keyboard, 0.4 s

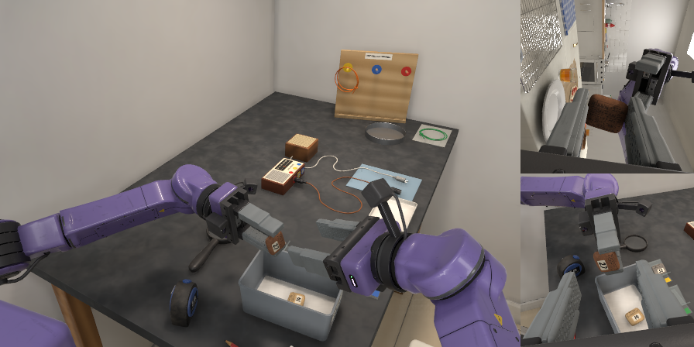R 75 403 460, -63 39 68, 68 -16 72, 56. L 22 449 525, 76 2 -65, -10 -99 -14, 38. Camera 655, 0 53 85, 100 0 0

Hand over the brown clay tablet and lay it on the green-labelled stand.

R> a8 f4 w7 q1 L> r9 s3 k9 q4 l2 x38
